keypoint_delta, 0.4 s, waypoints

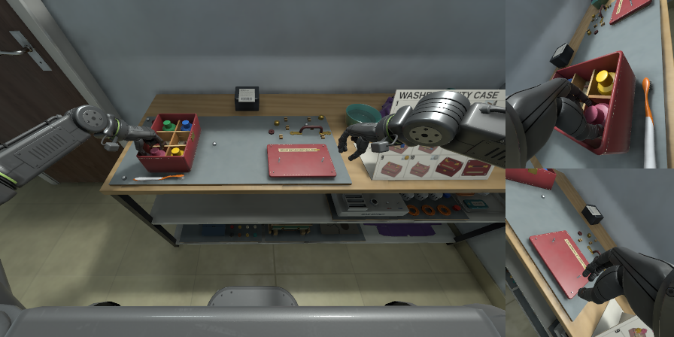R 260 367 340, 0 100 0, -34 0 94, 19, tips 12 24 105, 20 55 106, 6 55 106, -9 34 55, -18 33 50. L -344 464 439, 0 100 0, -71 0 -71, 23, tips 12 -15 104, 13 -64 105, 6 -37 62, -8 -34 54, -18 -33 49. Base. Head 0 52. Camera 1311, 0 79 61, 100 0 0

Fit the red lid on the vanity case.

R500500500498500504501500496t500500500i501500500m500501500r500500499l500500500 L499442500t500500500i500500500m500500501r500500501l500500500 B500500500
